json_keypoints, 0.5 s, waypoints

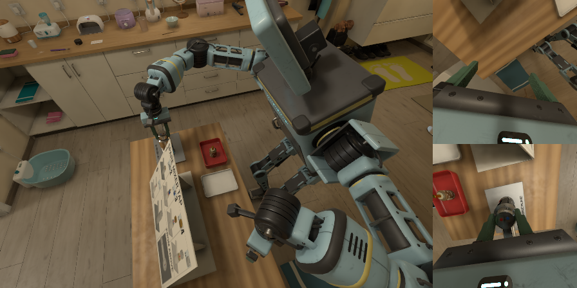R 606 -154 158, -1 17 -99, 100 5 0, 41. L 382 371 239, 0 0 -100, -78 -63 0, 110. Base. Camera 515 458 825, -15 -59 -80, -96 28 -3
{"right": {"points": [607.3, -174.3, 276.0, 576.0, -155.5, 157.7, 636.8, -152.5, 157.8]}, "left": {"points": [382.1, 371.3, 359.2, 331.3, 330.3, 239.4, 432.3, 412.1, 239.1]}, "base": [0.0, 0.0, 0.000]}

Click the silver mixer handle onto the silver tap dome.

{"right": {"points": [608.0, -173.9, 257.6, 581.8, -155.3, 139.3, 631.5, -152.9, 139.2]}, "left": {"points": [383.2, 371.3, 358.9, 332.3, 330.2, 239.1, 433.3, 412.0, 238.7]}}
